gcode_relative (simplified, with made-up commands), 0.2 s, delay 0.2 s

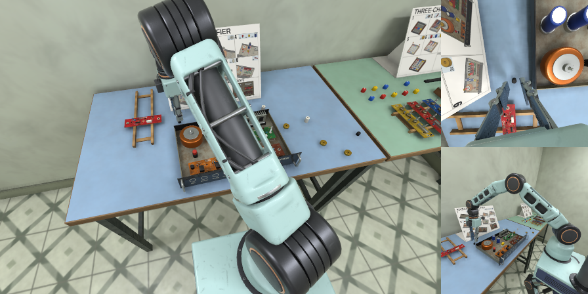R 611 167 54, -1 0 -100, -98 -21 1, 30. Base. Camera -8 120 644, 58 -12 -81, -21 -98 0

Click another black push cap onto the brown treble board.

G4 P0
